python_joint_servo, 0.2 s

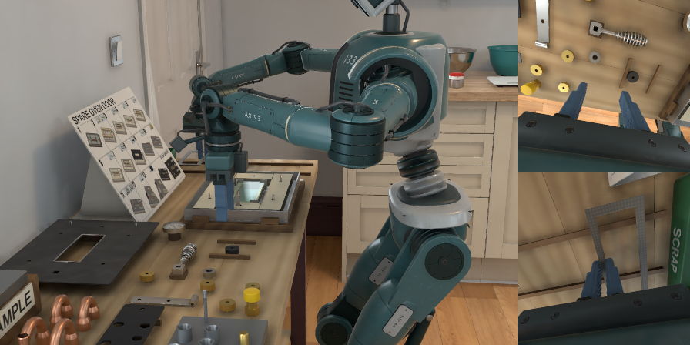R joints 88 55 -102 74 -87 76 -67, 528 -395 42, 1 0 -100, 100 -7 1, 9. L joints 77 77 -74 120 89 -94 38, 374 337 127, 0 0 -100, -8 -100 0, 53. Torso joints 392. Base. Camera 213 1561 558, 7 -96 -28, -100 -7 -2
right.servo_j([1.543, 0.958, -1.784, 1.294, -1.525, 1.335, -1.164])
right.gripper.move(0.009)
left.servo_j([1.347, 1.337, -1.291, 2.092, 1.557, -1.643, 0.671])
left.gripper.move(0.053)
torso.move(0.392)
base.move(0.000, 0.000, 0.000)

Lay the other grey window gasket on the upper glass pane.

right.servo_j([1.593, 1.126, -1.811, 1.628, -1.574, 1.350, -0.994])
right.gripper.move(0.000)
left.servo_j([1.343, 1.338, -1.293, 2.091, 1.554, -1.638, 0.669])
torso.move(0.394)
